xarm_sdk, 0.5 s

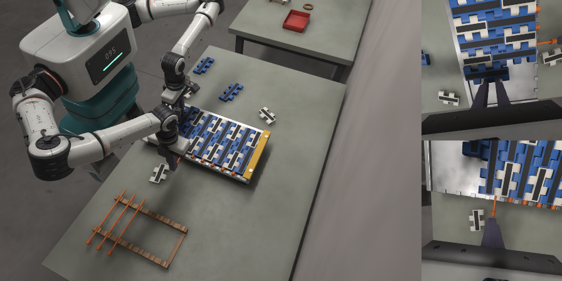R 427 -134 917, 0 0 -100, 100 2 0, 0. L 338 67 927, 0 0 -100, 3 -100 0, 19. Base. Camera 796 -577 1827, -27 53 -80, 90 45 0
right.set_servo_cartesian([427.3, -134.4, 917.1, -179.8, 0.1, 91.0])
right.set_gripper_position(0)
left.set_servo_cartesian([337.7, 66.6, 926.8, -180.0, 0.2, 1.5])
left.set_gripper_position(123)
base.move(0.0, 0.0, 0.0)

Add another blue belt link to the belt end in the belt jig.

right.set_servo_cartesian([427.3, -134.1, 917.2, -179.8, 0.1, 91.0])
left.set_servo_cartesian([337.4, 66.8, 915.8, -180.2, -0.4, 1.5])
left.set_gripper_position(190)
base.move(0.1, 0.0, 0.0)
